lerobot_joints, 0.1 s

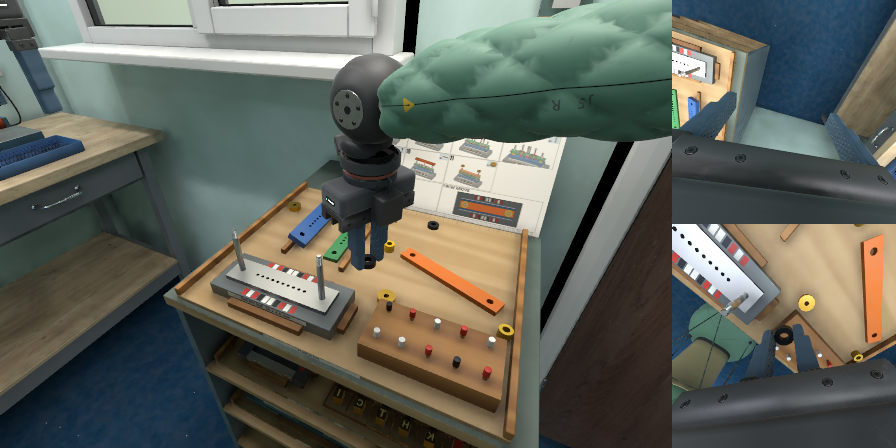R joints 123 35 -113 115 -67 77 17, 660 -68 129, 0 0 -100, 82 -57 0, 23. L joints -8 128 26 114 130 -87 34, 589 405 324, 0 0 -100, 0 100 0, 110. Torso joints 473. Base. Camera 309 -170 431, 76 32 -56, 37 -93 -3
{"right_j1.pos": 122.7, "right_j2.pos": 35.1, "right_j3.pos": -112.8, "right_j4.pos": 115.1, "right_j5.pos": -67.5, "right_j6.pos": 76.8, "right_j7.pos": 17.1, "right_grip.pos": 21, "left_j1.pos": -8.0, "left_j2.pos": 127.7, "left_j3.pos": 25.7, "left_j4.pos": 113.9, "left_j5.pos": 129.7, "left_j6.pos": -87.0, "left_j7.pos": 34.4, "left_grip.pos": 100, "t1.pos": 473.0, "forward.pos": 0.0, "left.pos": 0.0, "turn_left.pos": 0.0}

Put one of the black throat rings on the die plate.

{"right_j1.pos": 121.9, "right_j2.pos": 33.6, "right_j3.pos": -110.5, "right_j4.pos": 114.7, "right_j5.pos": -67.0, "right_j6.pos": 78.0, "right_j7.pos": 9.9, "right_grip.pos": 12, "left_j1.pos": -8.0, "left_j2.pos": 127.7, "left_j3.pos": 25.7, "left_j4.pos": 113.9, "left_j5.pos": 129.7, "left_j6.pos": -87.0, "left_j7.pos": 34.4, "left_grip.pos": 100, "t1.pos": 473.0, "forward.pos": 0.0, "left.pos": 0.0, "turn_left.pos": 0.0}
